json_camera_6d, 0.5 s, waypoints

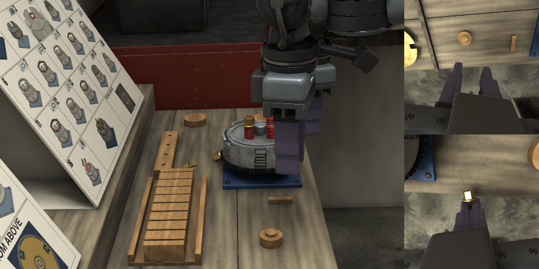R 195 -15 1118, 4 92 40, -21 -38 90, 4. L 113 30 797, 5 92 40, 30 -39 87, 29. Base. Camera 468, -5 -92 -40
{"right": {"position": [0.195, -0.015, 1.118], "rotation": [-0.977, 0.123, -0.174, -0.208, -0.380, 0.901], "gripper": 0.004}, "left": {"position": [0.113, 0.030, 0.797], "rotation": [-0.953, -0.072, 0.295, 0.299, -0.393, 0.870], "gripper": 0.029}, "base": [0.000, 0.000, 0.000]}

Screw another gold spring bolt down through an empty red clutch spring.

{"right": {"position": [0.194, -0.025, 1.115], "rotation": [-0.425, 0.373, -0.825, -0.904, -0.129, 0.408], "gripper": 0.000}, "left": {"position": [0.112, 0.030, 0.798], "rotation": [-0.953, -0.072, 0.295, 0.299, -0.393, 0.870], "gripper": 0.029}, "base": [0.000, 0.000, 0.000]}
